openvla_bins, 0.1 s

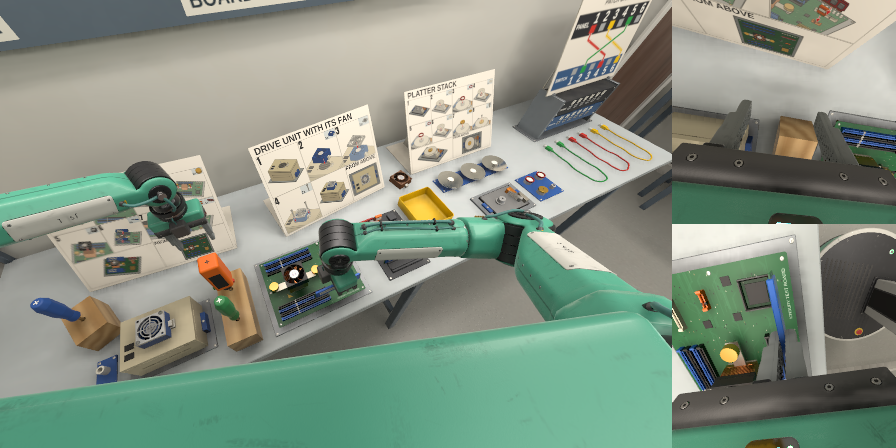R 4 157 677, 1 58 81, 43 73 -53, 5. L -371 42 687, -1 59 81, 90 -34 26, 70. Base. Camera 1581, 0 -59 -81

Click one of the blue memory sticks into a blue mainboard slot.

112 138 126 128 128 128 0 128 128 128 128 128 128 162 128 128 128
